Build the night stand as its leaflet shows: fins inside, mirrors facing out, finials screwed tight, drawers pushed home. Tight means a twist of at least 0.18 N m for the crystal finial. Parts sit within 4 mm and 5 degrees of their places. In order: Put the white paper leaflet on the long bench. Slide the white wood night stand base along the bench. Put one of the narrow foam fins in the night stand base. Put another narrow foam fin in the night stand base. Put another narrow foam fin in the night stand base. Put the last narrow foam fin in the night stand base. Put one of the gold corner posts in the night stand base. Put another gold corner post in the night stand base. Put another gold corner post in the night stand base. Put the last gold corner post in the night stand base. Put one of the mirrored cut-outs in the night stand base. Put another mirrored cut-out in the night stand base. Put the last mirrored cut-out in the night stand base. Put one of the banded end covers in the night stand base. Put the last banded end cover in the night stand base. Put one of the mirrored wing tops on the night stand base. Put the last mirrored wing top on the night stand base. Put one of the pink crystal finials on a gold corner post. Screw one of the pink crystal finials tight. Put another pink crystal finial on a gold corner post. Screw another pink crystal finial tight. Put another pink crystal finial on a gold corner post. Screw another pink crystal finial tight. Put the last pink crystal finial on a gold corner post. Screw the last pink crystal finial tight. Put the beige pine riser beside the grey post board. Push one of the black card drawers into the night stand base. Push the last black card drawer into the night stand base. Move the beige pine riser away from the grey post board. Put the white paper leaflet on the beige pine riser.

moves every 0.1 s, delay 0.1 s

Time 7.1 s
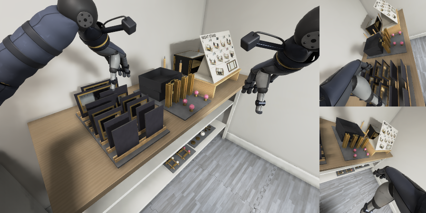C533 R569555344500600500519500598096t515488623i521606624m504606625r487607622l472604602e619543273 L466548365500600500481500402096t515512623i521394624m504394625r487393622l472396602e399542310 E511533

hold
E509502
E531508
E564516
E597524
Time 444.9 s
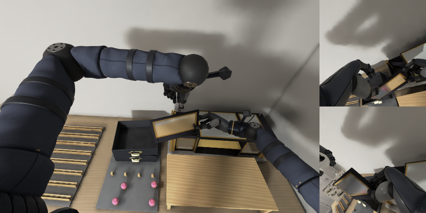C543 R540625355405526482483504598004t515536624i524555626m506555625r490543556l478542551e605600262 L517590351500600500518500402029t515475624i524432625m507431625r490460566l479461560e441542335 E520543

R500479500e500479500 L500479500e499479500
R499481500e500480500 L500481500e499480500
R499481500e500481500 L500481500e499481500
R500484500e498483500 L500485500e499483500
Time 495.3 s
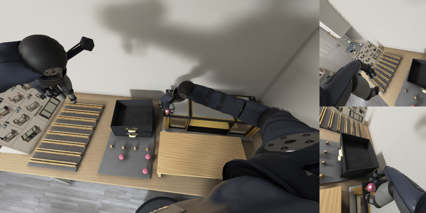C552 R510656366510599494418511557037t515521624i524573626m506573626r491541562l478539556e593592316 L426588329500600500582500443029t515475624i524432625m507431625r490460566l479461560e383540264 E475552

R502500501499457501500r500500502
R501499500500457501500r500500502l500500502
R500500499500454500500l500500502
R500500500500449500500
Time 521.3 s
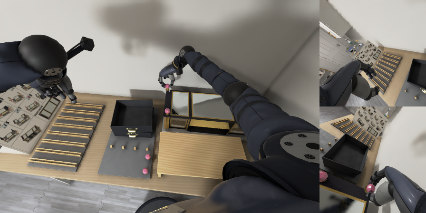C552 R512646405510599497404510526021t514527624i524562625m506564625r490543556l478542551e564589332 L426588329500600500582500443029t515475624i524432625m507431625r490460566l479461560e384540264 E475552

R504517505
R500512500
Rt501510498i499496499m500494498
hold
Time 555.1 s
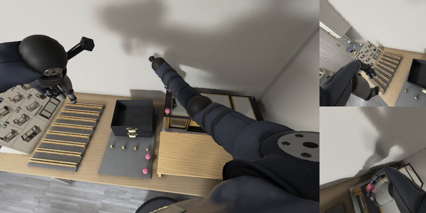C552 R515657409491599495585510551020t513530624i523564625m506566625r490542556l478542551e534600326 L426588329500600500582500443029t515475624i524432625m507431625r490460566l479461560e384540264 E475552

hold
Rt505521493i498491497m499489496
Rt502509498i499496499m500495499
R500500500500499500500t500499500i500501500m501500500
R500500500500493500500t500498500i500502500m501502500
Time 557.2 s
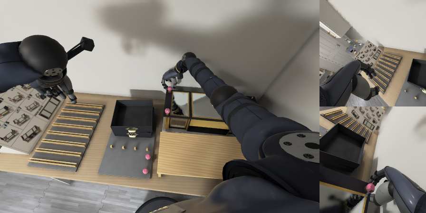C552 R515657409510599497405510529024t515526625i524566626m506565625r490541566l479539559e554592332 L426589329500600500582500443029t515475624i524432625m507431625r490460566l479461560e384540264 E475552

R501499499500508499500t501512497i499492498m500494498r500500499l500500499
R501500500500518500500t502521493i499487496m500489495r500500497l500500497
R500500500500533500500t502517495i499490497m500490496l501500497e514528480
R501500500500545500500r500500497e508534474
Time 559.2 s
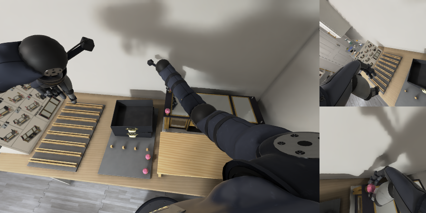C552 R515657409493599492565511576019t509530623i525562625m507565625r490543556l478542550e539606321 L426589329500600499582500443029t515475624i524432625m507431625r490460566l479461560e384540264 E475552

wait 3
Rt516518495
hold
hold
R500499498500505500500
R500499498500510500500
R498499499500514500500
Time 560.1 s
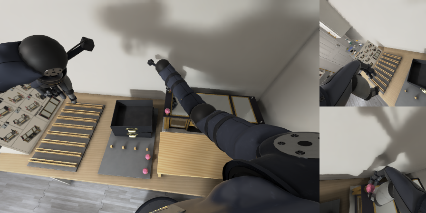C552 R515657409493599492570510571019t511529624i525563625m507562624r490543556l478542550e538606322 L426588329500600500582500443029t515475624i524432625m507431625r490460566l479461560e383540264 E475552

R497499500500516500500i497489496m499491496
R497499501500513500500m499493497
R497499501500508501500t514518495
R497499500500504501500
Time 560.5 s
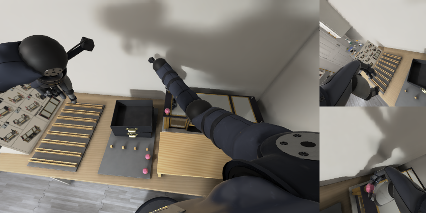C552 R515657409492599494581510558018t509529623i525563625m506561624r490543556l478542550e534603323 L426589329500600500582500443029t515475624i524432625m507431625r490460566l479461560e384540264 E475552

Ri497490497m500494498
hold
hold
Rt515516496
hold
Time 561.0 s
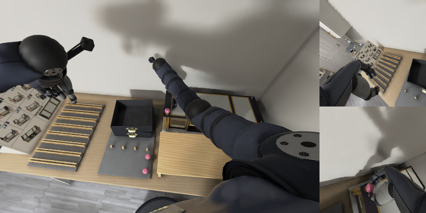C552 R515657409492599494581510557018t509530624i525563625m506562624r490543556l478542550e534603324 L426588329500600500582500443029t515475624i524432625m507431625r490460566l479461560e383540264 E475552

Rt515515496i497490497
Rt514514496m500494498
Ri497491497
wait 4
Rt511514496m500495498
Rt507506499i499496499m500497499
Rt500499500i500501500m500501500
Rt501498500i500502500m500501500
Rt501497500i500503500m500503500
R498500500t501496500i500503500m500503500
Rt502492500i500508500m500509500r500499502l500499502
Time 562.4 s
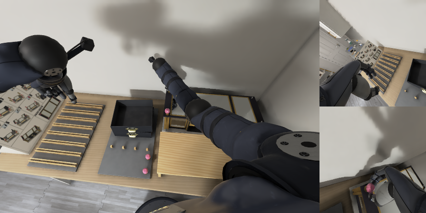C552 R515657409492599494582510557023t508527624i525566625m506565625r490543556l478542550e533602324 L426588329500600500582500443029t515475624i524432625m507431625r490460566l479461560e384540264 E475552

Rt504493501i499508500m500510500r500499503l500499503
Rt505495501i499505500r500498507l501498506
Rm501502501l501499503
Rt503500500r500500503
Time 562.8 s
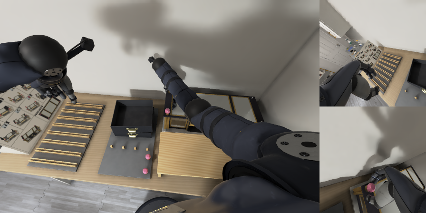C552 R515657409491599494582511557041t513519624i524574626m506575625r490541561l478540555e533602324 L426589329500600500582500443029t515475624i524432625m507431625r490460566l479461560e384540264 E475552

R501495500m500499500r500500502l500500502
R501489500r500500502
R500481500r500500502
R500474500r500500502l500500502
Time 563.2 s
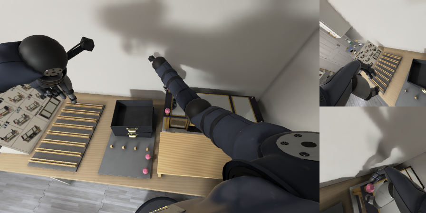C552 R515653409491599494582511557040t515519624i524574626m506574625r490540564l478540557e534602324 L426589329500600500582500443029t515475624i524432625m507431625r490460566l479461560e384540264 E475552

R500473500
R500479500
R500487500l501499501
hold
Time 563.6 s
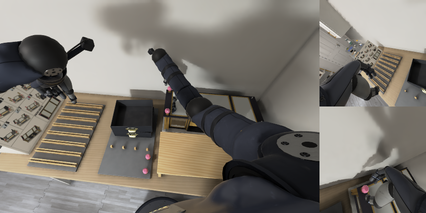C552 R515644409491599494581511557040t515519624i524574626m506574625r490540566l478540559e535601325 L426588329500600500582500443029t515475624i524432625m507431625r490460566l479461560e384540264 E475552

hold
hold
hold
R493499493500499500500t500499500i500501500m500501500
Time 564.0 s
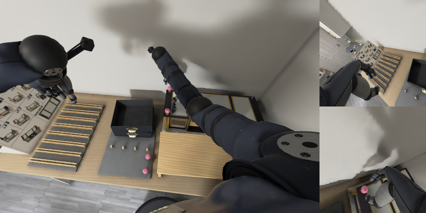C552 R515643409491599494581511557040t515519624i524574626m506574625r490540566l479539560e535601325 L426589329500600500582500443029t515475624i524432625m507431625r490460566l479461560e384540264 E475552

R485498485500497500500
R475498475500494500500
R467498466500491500500
R463499457499489499500
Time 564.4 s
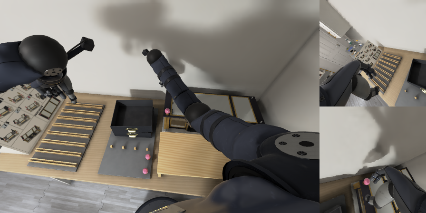C552 R505642399492599494576511564042t515519624i524575626m506575625r490540566l479539560e533607319 L426589329500600499582500443029t515475624i524432625m507431625r490460566l479461560e384540264 E475552

R462500452499488500500
R463501449500488500500
R465503446500488500500e498521474
R469504444499487500500
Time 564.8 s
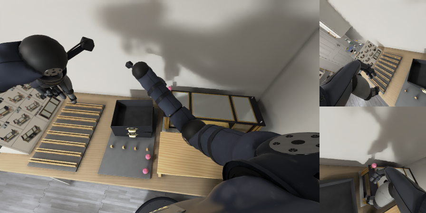C552 R491642380493599493566510575042t515519624i524575626m506575625r490540566l479539560e531615310 L426589329500600499582500443029t515475624i524432625m507431625r490460566l479461560e384540264 E475552

R473505443499486500500
R476506441499486500500
R480508440499486500500
R485510439499486500500
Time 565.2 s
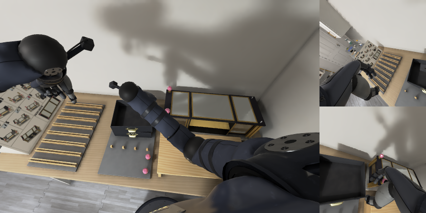C552 R479645352495599491547510588042t515519624i524575626m506575625r490540566l479539560e533625294 L426588329500600499582500443029t515475624i524432625m507431625r490460566l479461560e384540264 E475552

R488513439500486500500e515515470
R493516439500485500500
R498519440499485500500
R503524442499485500500
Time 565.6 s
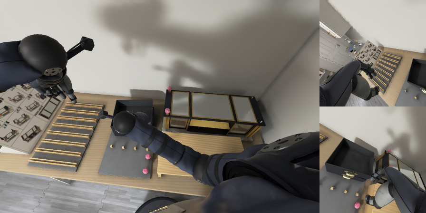C552 R476651326497600490527510596042t515519624i524575626m506575625r490540566l479539560e541631281 L426588329500600500582500443029t515475624i524432625m507431625r490460566l479461560e384540264 E475552

R506529445499485500500e533507471
R509537450499486500500e537504474
R511543457499488500500e536501477
R510547469500491500500e530500482
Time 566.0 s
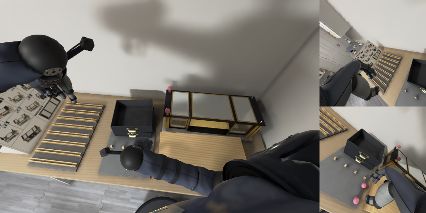C552 R478664306500599489509511599042t515519624i524575626m506575625r490540566l479539560e552633272 L426588329500600500582500443029t515475624i524432625m507431625r490460566l479461560e384540264 E475552

R507546481500494501500e521499489
R503537491
R501526497
R500513500
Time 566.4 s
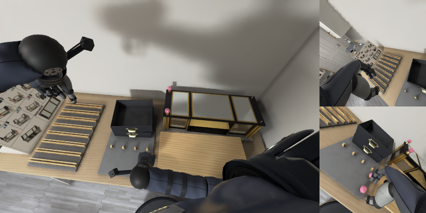C552 R481683299500599489501511599042t515519624i524575626m506575625r490540566l479539560e561633265 L426588329500600500582500443029t515475624i524432625m507431625r490460566l479461560e384540264 E475552

R500504500500500500500
hold
hold
R500507501
R501516501
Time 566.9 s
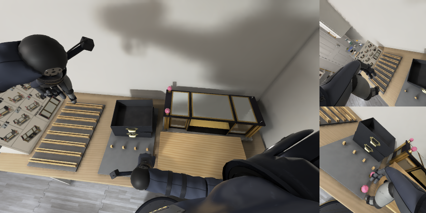C552 R481684299500599489501511599042t515519624i524575626m506575625r490540566l479539560e561633265 L426588329500600500582500443029t515475624i524432625m507431625r490460566l479461560e384540264 E475552

R501521501
R501522500
R500520500
R501517500
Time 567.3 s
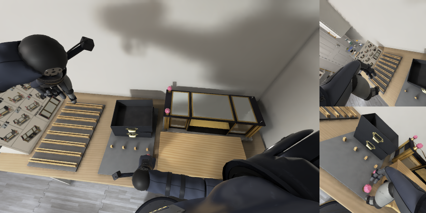C552 R481693299500599489501511599042t515519624i524575626m506575625r490540566l479539560e561633265 L426588329500600500582500443029t515475624i524432625m507431625r490460566l479461560e384540264 E475552

R500510500
R500503500
hold
Rt500504500i500495500m500496500
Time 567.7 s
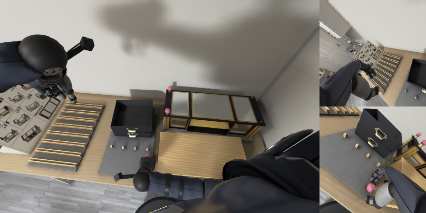C552 R481697299500599489501511599042t515519624i524575626m506575625r490540566l479539560e560633264 L426588329500600500582500443029t515475624i524432625m507431625r490460566l479461560e384540264 E475552

Rt500505500m500495500
Rt500505500i500495500m500495500
Rt500504500i500494500m500495500
Rt500504500i500494500m500495500
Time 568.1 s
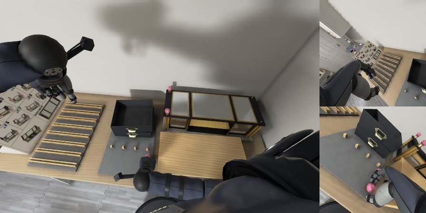C552 R481696299500599489501511599030t515524624i524569626m506569625r490540566l479539560e560633264 L426588329500600500582500443029t515475624i524432625m507431625r490460566l479461560e384540264 E475552

Rt500504500i500494500m500495500
Rt500504500i500494500m500495500
Rt500499500i500499500m500495500
Rt500502500i500498500m500499500
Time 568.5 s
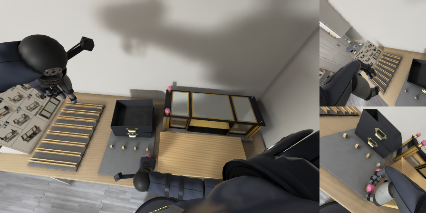C552 R481696299500599489501511599024t515525625i524564626m506564626r490540566l479539560e560633264 L426588329500600500582500443029t515475624i524432625m507431625r490460566l479461560e384540264 E475552

Rt501508498i499496499m500499499r500500499l500500499
Rt501514497i499493498m500497498r500500497l500500497
Rt501512497i499494498l501500497
Ri499493498m500495498r500500497
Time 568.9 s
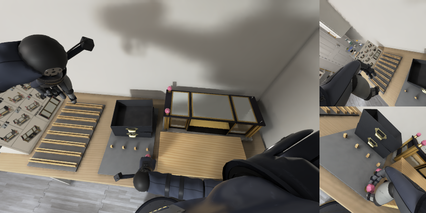C552 R481696299500599489501511599022t515527624i524563626m506564625r490540564l479539558e560633264 L426588329500600500582500443029t515475624i524432625m507431625r490460566l479461560e384540264 E475552

Rt501511497r500500497l501501497
hold
Rt501512497r500500497l500500498
Rm500495498r500501497l500500498
R500499500i499492498l500500498
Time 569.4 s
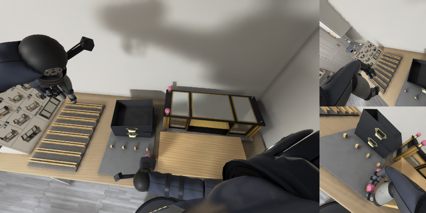C552 R481696299500599489501511599021t515528624i524563626m506564625r490540560l479539554e560633264 L426588329500600500582500443029t515475624i524432625m507431625r490460566l479461560e384540264 E475552

R500494500m500494498r500501498l500501498e501499504
R500487500t501513497r500501498
R500479500l500501499
R501475500r499501499l500501499
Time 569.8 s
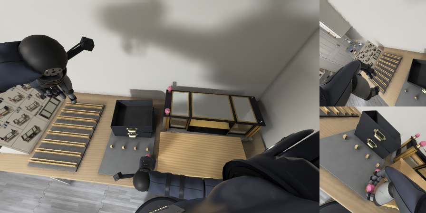C552 R481693299500599489501511599021t515528624i525563626m506564625r490542557l479540552e561633265 L426588329500600500582500443029t515475624i524432625m507431625r490460566l479461560e384540264 E475552

R500477500t501514497r499501499
R500483499i498492497
R500491499t501514496r500501499
R500497500m500493498
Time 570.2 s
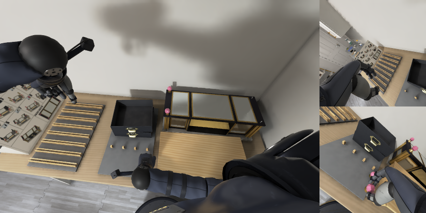C552 R481685299500599489501511599021t515528625i524563626m506564625r490542556l478541551e561633265 L426588329500600500582500443029t515475624i524432625m507431625r490460566l479461560e384540264 E475552

Rt501515496
hold
B499500500
B492500500
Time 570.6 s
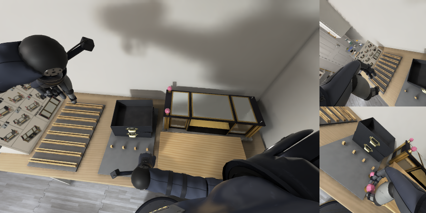C552 R481684299500599489501511599021t515528624i524563626m506564626r490543556l478541551e561633265 L426588329500600500582500443029t515475624i524432625m507431625r490460566l479461560e384540264 E475552

B478500500
B463500500
B452500499
B445500499
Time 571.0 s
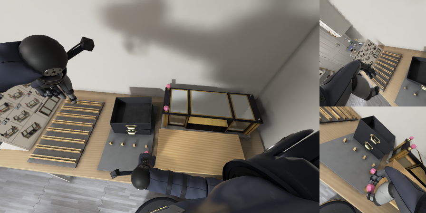C552 R482684298500599489501511599021t515528624i524563626m506564626r490543556l478541551e563633262 L426589329500600499582499443029t515475624i524432625m507431625r490460566l479461560e385540261 E475552

B442500499
B444500499
B451500500
B462500500
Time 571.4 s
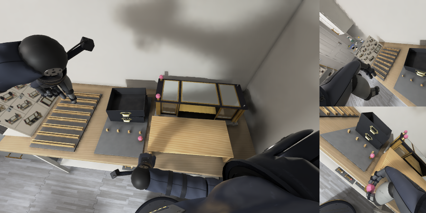C551 R481684299500599490501510599021t515528624i524563626m506564626r490543556l478541551e562633264 L426588329500600500582500443029t515475624i524432625m507431625r490460566l479461560e384540263 E475552

B476500500
B491500502
B499500514
B501500533
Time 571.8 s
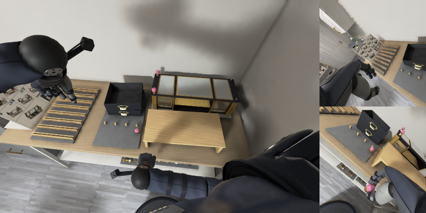C551 R481684300500599490501510599021t515528624i524563626m506564626r490543556l478541551e560633267 L425588329499600500582501443029t515475624i524432625m507431625r490460566l479461560e383540264 E475552

L497501502 B501500550
R498499497 L497499495 B501500559
B500500560
B499500554
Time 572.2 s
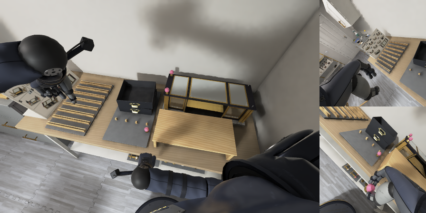C552 R481684299500599489501511599021t515528624i524563626m506564626r490543556l478541551e560633266 L425589329500600499582500443029t515475624i524432625m507431625r490460566l479461560e383540260 E475552

B500500539
B500500520
L503500503
R502500501 L503500502
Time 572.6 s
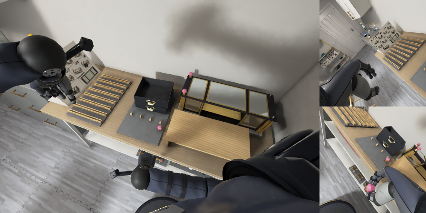C552 R481684299500599489501511599021t515528624i524563626m506564626r490543556l478541551e561633265 L425589329500600500582500443029t515475624i524432625m507431625r490460566l479461560e384540263 E475552

hold
hold
hold
hold
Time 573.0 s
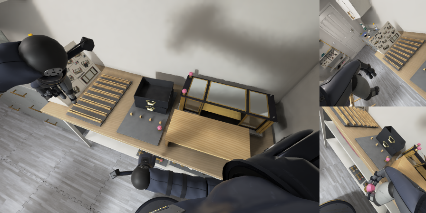C552 R481684299500599489501511599021t515528624i524563626m506564626r490543556l478541551e561633265 L426588329500600500582500443029t515475624i524432625m507431625r490460566l479461560e384540264 E475552

hold
hold
hold
R502491501
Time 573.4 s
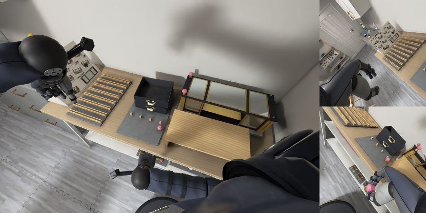C552 R481684299500599489501511599021t515528624i524563626m506564626r490543556l478541551e561633265 L426589329500600500582500443029t515475624i524432625m507431625r490460566l479461560e384540264 E475552

R504480504t502515496m499493497
R512469510500501500500
R520461517
R530461525500501500500e522494516
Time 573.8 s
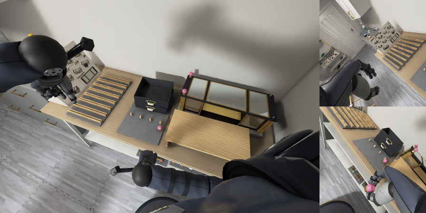C552 R484676301500599490502510599021t516528624i524563626m506563625r490543556l478541551e563633266 L426589329500600500582500443029t515475624i524432625m507431625r490460566l479461560e384540264 E475552

R538465531500501500500e528491520
R543470535500501499500e533487520
R546474536500502499500e535484518
R547478537500502500500e538481516
